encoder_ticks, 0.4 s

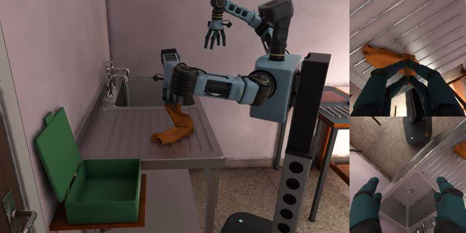R joints 143 49 -110 89 124 -111 -38, 428 -262 410, 0 1 -100, 19 98 1, 112, tips 19 -66 131, 19 66 131, -19 66 131, -19 -66 131. L joints 104 45 -95 101 -75 89 -31, 468 148 200, -3 -11 -99, 4 -99 10, 0, tips 19 5 131, 19 -10 132, -19 -5 131, -19 8 132. Torso joints 700. Base. Camera -149 1273 683, 43 -81 -40, -88 -48 1
3675,2603,800,3057,3460,780,1613,112,19,-66,131,19,66,131,-19,66,131,-19,-66,131,3229,2556,972,3196,1196,3060,1690,0,19,5,131,19,-10,132,-19,-5,131,-19,8,132,700,0,0,2048

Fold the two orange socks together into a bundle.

3675,2603,799,3057,3459,780,1613,112,19,-66,131,19,66,131,-19,66,131,-19,-66,131,3170,2746,964,3215,1211,3030,1338,0,19,-19,116,19,26,108,-19,27,107,-19,-28,106,701,0,0,2048
